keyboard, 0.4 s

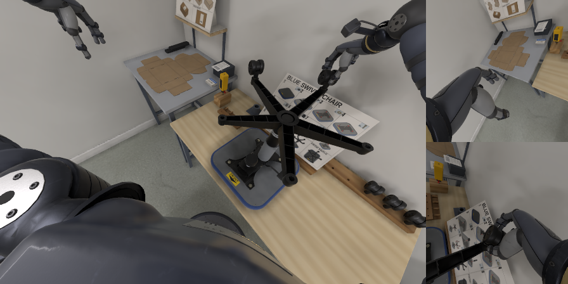R 425 299 490, 2 100 2, 12 -2 99, 46, tips 14 15 124, 23 76 125, 6 76 125, -10 42 56, -22 42 51. L -358 196 472, 0 100 0, 7 0 -100, 78, tips 15 0 124, 24 -93 126, 6 -93 125, -10 -40 66, -21 -39 59. Base. Head 21 57. Camera 728, 0 84 55, 100 0 0

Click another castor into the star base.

R> d1 r10 w1 x15
